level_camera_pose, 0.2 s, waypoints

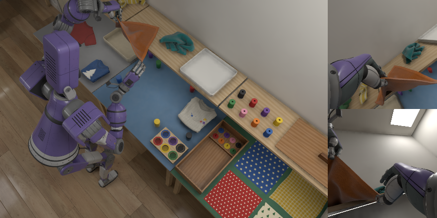R -134 1207 927, 40 0 92, 53 -81 -24, 38, tips 15 20 124, 21 73 125, 4 73 125, -13 74 121. L -230 1020 1086, 19 97 15, -76 24 -60, 0, tips 16 -37 125, 23 -50 126, 4 -52 127, -13 -47 122. Base. Camera 2353, 1 88 47, 100 -1 0
R467802482540500592553419476038t500500500i500500500m500500500r500500500 L443755521519597515424524440000t500500500i500500500m500500500r500500500 B500500500

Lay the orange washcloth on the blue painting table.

R466801483540500592553419476038i500501500m500501499 Lt500479492i497512495m501507497r500499500
